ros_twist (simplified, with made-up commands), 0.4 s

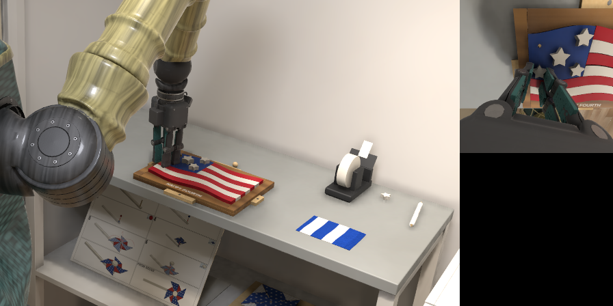R 709 -254 41, 1 0 -100, -65 -76 0, 22. Camera -892 -555 782, 91 8 -40, 13 -99 10

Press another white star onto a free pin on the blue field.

twist: {linear: {x: 0.001, y: 0.001, z: 0.032}, angular: {x: 0.00, y: 0.00, z: 0.00}}
gripper: {position: 0.000}
